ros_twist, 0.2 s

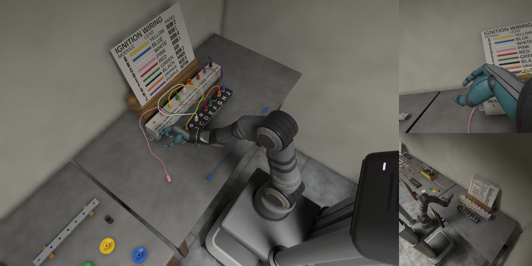R 527 82 1046, 45 78 -44, 89 -33 32, 16, tips 13 19 104, 13 59 105, 5 36 62. Base. Camera 136 379 1873, 31 -43 -85, -81 -59 1

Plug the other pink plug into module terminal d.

twist: {linear: {x: -0.036, y: 0.066, z: -0.005}, angular: {x: -0.26, y: -0.06, z: 0.68}}
gripper: {position: 0.016}
thumb: {thumb_x: 0.000, thumb_y: 0.000, thumb_z: 0.000}
index: {index_x: 0.000, index_y: 0.000, index_z: 0.000}
middle: {middle_x: 0.000, middle_y: 0.000, middle_z: 0.000}
cmd_vel: {linear: {x: 0.000, y: 0.000}, angular: {z: 0.00}}
